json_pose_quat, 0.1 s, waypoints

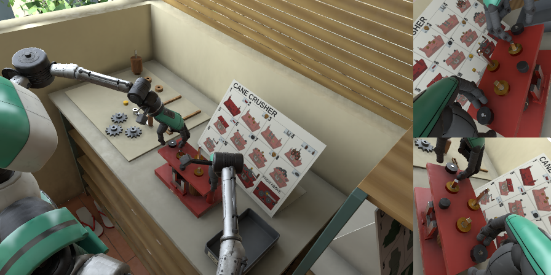R 532 -220 134, -2 0 -100, 78 62 -2, 44, tips 15 18 124, 23 76 126, 7 76 125, -10 40 65, -22 40 58. L 554 -14 133, -2 1 -100, -68 73 2, 44, tips 15 -17 124, 23 -76 126, 6 -76 125, -10 -41 64, -22 -40 58. Base. Camera 47 -529 846, 59 43 -68, 66 -75 9
{"right": {"position": [0.532, -0.220, 0.134], "rotation": [0.006, -0.436, -0.900, 0.005], "gripper": 0.044, "thumb": [0.015, 0.018, 0.124], "index": [0.023, 0.076, 0.126], "middle": [0.007, 0.076, 0.125], "ring": [-0.010, 0.040, 0.065], "little": [-0.022, 0.040, 0.058]}, "left": {"position": [0.554, -0.014, 0.133], "rotation": [0.006, 0.366, -0.930, -0.009], "gripper": 0.044, "thumb": [0.015, -0.017, 0.124], "index": [0.023, -0.076, 0.126], "middle": [0.006, -0.076, 0.125], "ring": [-0.010, -0.041, 0.064], "little": [-0.022, -0.040, 0.058]}, "base": [0.000, 0.000, 0.000]}

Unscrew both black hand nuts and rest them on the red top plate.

{"right": {"position": [0.533, -0.219, 0.135], "rotation": [0.003, -0.618, -0.786, 0.003], "index": [0.023, 0.077, 0.125], "little": [-0.021, 0.040, 0.059]}, "left": {"position": [0.554, -0.013, 0.131], "rotation": [0.009, 0.160, -0.987, -0.007], "index": [0.023, -0.076, 0.125], "middle": [0.006, -0.076, 0.126], "ring": [-0.010, -0.041, 0.065]}}
